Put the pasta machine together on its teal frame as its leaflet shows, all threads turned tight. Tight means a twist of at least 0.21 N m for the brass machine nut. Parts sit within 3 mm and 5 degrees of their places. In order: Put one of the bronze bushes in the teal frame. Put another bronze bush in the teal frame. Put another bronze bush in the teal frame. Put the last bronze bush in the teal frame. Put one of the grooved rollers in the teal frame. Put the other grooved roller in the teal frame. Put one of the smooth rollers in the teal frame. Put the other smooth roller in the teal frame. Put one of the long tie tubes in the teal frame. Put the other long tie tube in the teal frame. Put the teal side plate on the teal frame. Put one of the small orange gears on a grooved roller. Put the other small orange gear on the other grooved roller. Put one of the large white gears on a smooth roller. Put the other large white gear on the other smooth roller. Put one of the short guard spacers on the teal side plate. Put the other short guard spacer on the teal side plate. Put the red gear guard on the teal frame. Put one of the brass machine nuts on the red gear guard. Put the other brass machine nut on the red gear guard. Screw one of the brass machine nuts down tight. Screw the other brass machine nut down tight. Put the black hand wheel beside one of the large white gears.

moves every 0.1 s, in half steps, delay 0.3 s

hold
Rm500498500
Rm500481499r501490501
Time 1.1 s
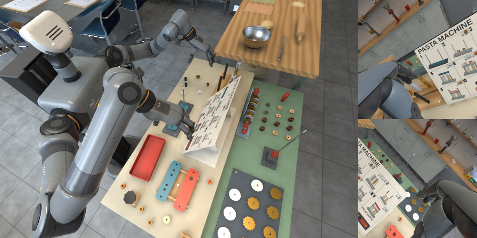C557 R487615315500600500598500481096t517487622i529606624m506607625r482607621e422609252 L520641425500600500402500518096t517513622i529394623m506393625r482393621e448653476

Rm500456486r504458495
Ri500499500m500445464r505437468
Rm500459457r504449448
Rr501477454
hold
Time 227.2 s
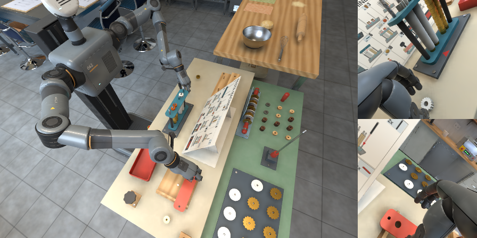C557 R499683294500600501591501457070t517504623i527590625m506590625r487540567e389615312 L496704435500600500443500582038t517480624i526426625m506426625r487460567e452620532

L498522499t500494500i500505500m500505500
L500522500m500505500
L500522500t500495500i500505500m500505500
L500518500t500496500i500505500m500505500
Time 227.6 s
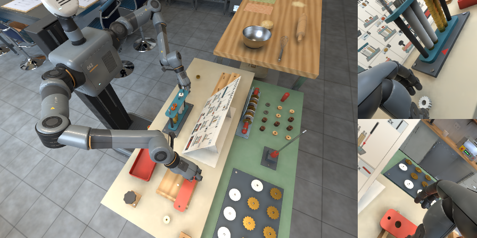C557 R499683294500600501591501457070t517504623i527590625m506590625r487540567e389615312 L496707435500600500443500582033t517478624i526429625m506429625r487460567e452622532

L500510500t500496500i500505500m500505500
Lt500496500i500505500m500505500
Lt500495500i500505500m500505500
Lt500499500i500501500m500501500
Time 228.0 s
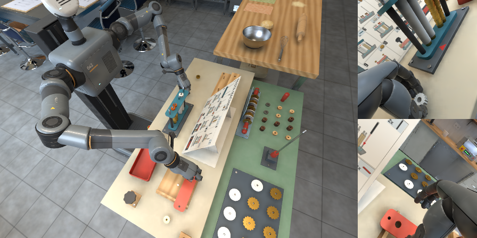C557 R499683294500600501591501457070t517504623i527590625m506590625r487540567e389615312 L496711435500600500443500582021t517472624i525435625m506435625r487460567e453625532

Lt501495499i500502499m500502499r500500499
Lt501490497i500504498m500503498r500500497
Lt501489497i500505498m500504498
Lt501489497i499506499m500505498r500500497
Lr500500497
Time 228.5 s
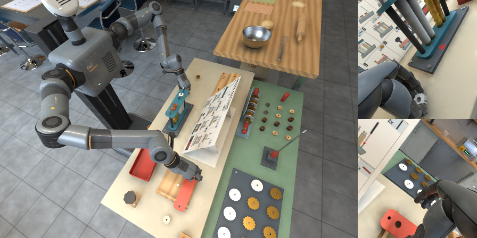C557 R499683294500600501591501457070t517504623i527590625m506590625r487540567e389615312 L496711435500600500443500582019t517471624i525436625m506437625r487460566e453625532

Lr500500497
L500498500r500500497
L500490500
L501478498r500499497
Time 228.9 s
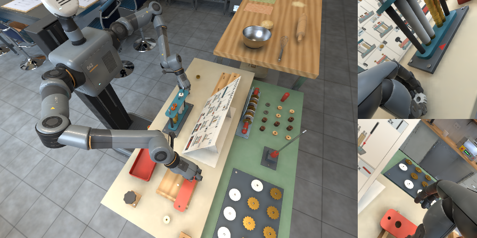C557 R499683294500600501591501457070t517504623i527590625m506590625r487540567e389615312 L496711435500600500443500582017t517470624i525436625m506437625r487460562e453625532

L503464492500498500500
L506452483501496498500
L512438470500492500500r500499498
L518424462500490500500
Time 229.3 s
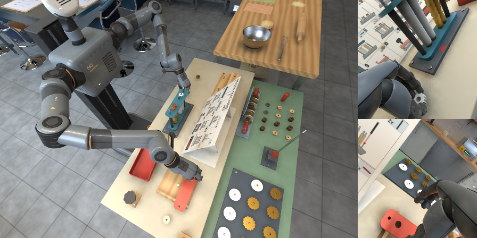C557 R499683294500600501591501457070t517504623i527590625m506590625r487540567e389615312 L496708435500600500443500582017t517470624i525436625m506437625r487459559e453622532

L518414457500490500500
L517412456500488500500
L517412456500488500500
L519412455500488500500e527482470
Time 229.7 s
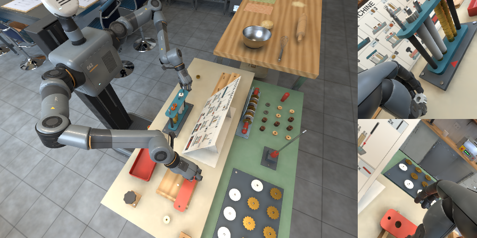C557 R499683294500600501591501457070t517504623i527590625m506590625r487540567e389615312 L499693428500600500438500579017t517470624i525436625m506437625r487458557e455619529

L517412452500488500500e531478460
L513416451501490498500e531486460
L507424449501490498500e531492456
L500432448500490500500
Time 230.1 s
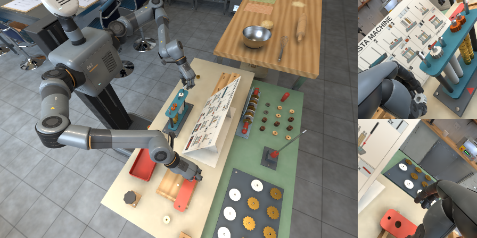C557 R499683294500600501591501458070t517504623i527590625m506590625r487540567e389615312 L503673418500600500431500572017t517470624i525436625m506437625r487458556e461615522

L487450444500490500500
L473470439
L459498442498496499500
L452520450
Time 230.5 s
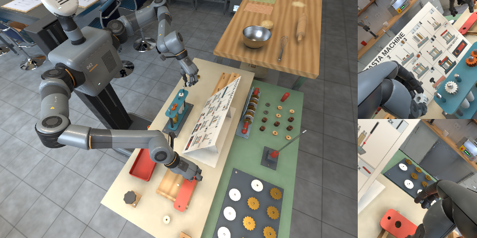C557 R499683294500600501591501457070t517504623i527590625m506590625r487540567e389615312 L504658407500600500426500567017t517470624i525436625m506437625r487458556e468614511

L456526462
L464524472
L478522483e506504480
L491520492
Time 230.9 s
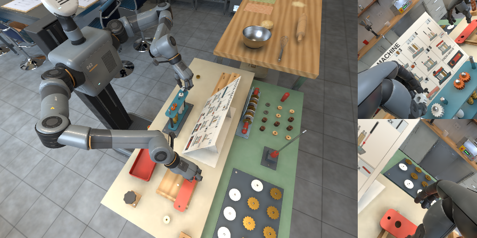C557 R499683294500600501590501457070t517504623i527590625m506590625r487540567e389615312 L495658395500600500424500565017t517470624i525436625m506437625r487458556e473617502

L497510498
L499504502
hold
hold
